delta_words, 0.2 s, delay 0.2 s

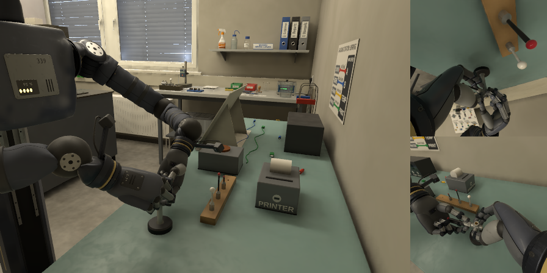R -105 312 522, 13 78 61, 98 0 -20, 19, tips 15 30 124, 24 63 125, 6 63 125, -10 43 56, -22 42 50. L -92 315 558, -23 1 -97, 20 -98 -5, 9, tips 15 -35 123, 24 -60 126, 5 -58 125, -10 -41 57, -22 -40 52. Camera 1244, 1 29 96, 100 -2 0

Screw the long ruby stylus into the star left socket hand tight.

R down 1 tipaway 0 close 14t500514496i498494498m500494497r500500500l501499500 L up 2 tipaway 5 tipleft 22 close 3t501499501i500506500m501501500r500501509l501501508
